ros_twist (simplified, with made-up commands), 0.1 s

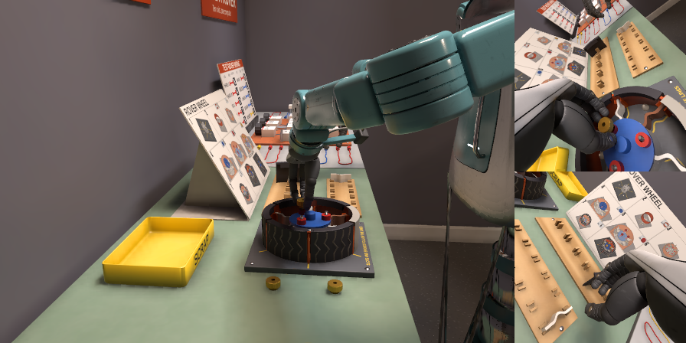R 381 -374 108, 0 0 -100, 94 34 0, 24, tips 15 27 124, 24 66 125, 6 66 125. L 448 25 81, 0 1 -100, -35 94 1, 29, tips 15 -25 125, 24 -68 125, 6 -69 126. Base. Camera 421 888 387, 13 -95 -27, -99 -13 -2

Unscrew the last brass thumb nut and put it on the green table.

right_twist: {linear: {x: 0.000, y: 0.000, z: 0.000}, angular: {x: 0.00, y: 0.00, z: 0.00}}
right_gripper: {position: 0.024}
right_thumb: {thumb_x: 0.000, thumb_y: 0.000, thumb_z: 0.000}
right_index: {index_x: 0.000, index_y: 0.000, index_z: 0.000}
right_middle: {middle_x: 0.000, middle_y: 0.000, middle_z: 0.000}
left_twist: {linear: {x: 0.000, y: 0.000, z: 0.000}, angular: {x: -0.01, y: 0.02, z: -1.37}}
left_gripper: {position: 0.029}
left_thumb: {thumb_x: 0.000, thumb_y: 0.000, thumb_z: 0.000}
left_index: {index_x: 0.000, index_y: 0.000, index_z: 0.000}
left_middle: {middle_x: 0.000, middle_y: 0.000, middle_z: 0.000}
cmd_vel: {linear: {x: 0.000, y: 0.000}, angular: {z: 0.00}}
